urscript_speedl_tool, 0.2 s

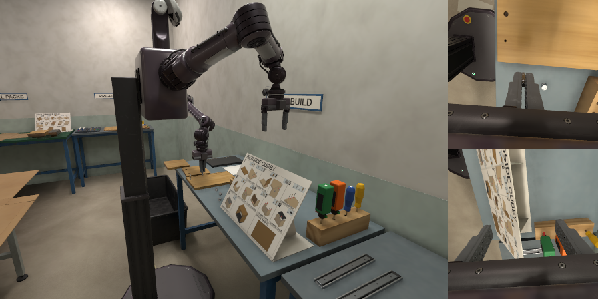R 209 144 944, 0 100 0, 91 0 41, 90. L -128 443 1270, 0 100 0, 91 0 42, 4. Base. Camera 556, 0 24 97, 100 0 0

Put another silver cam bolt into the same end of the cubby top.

speedl(in_tool([0.000, 0.000, 0.000, 0.00, 0.00, 0.00]), a=5) # right
rq_move(46) # right
speedl(in_tool([0.119, -0.125, 0.092, 0.00, 0.00, 0.00]), a=5) # left
rq_move(254) # left
set_base([0.000, 0.000, 0.00])
